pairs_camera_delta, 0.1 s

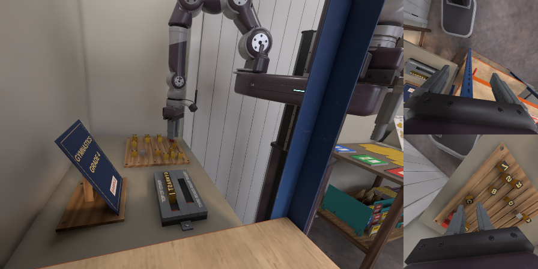R -122 3 773, -10 95 30, -29 26 -92, 28. L 254 -19 332, -11 95 30, 60 30 -74, 94. Base. Camera 1166, 11 -95 -30

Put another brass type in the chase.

R: position x=+1 y=+9 z=+3 rotation rx=+0.5 ry=-0.8 rz=-0.6 grip=+1 | L: position x=+0 y=+0 z=+0 | base forward=+0 left=+0 turn_left=+0.0
